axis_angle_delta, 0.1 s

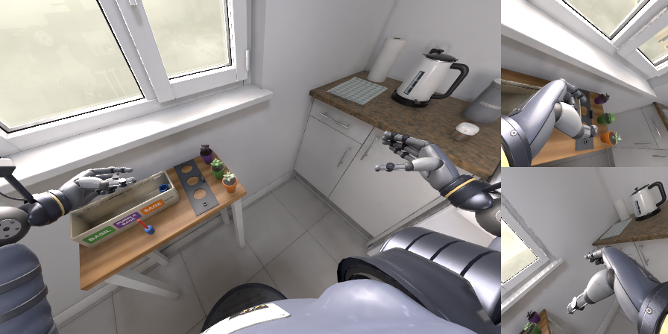R 307 -465 295, 78 56 -26, 61 -76 20, 96, tips 15 -12 123, 21 106 124, 4 106 125, -13 107 122, -28 104 102. L 519 195 227, 23 -91 -35, -90 -33 27, 38, tips 15 -7 124, 15 -77 125, 6 -44 74, -10 -40 66, -22 -39 59. Base. Camera 124 -27 590, 63 -23 -75, -34 -94 0

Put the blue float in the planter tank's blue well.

right position: 0.0 0.0 0.0
left position: -2.3 2.3 -3.0; rotation: 0.95 -0.23 -0.22 9.3; gripper: 2.7; thumb: 0.0 -1.1 0.0; index: 0.0 0.3 0.0; middle: 0.0 0.0 0.0; ring: 0.0 0.0 0.0; little: 0.0 0.0 0.0
base: 0.0 0.0 0.0
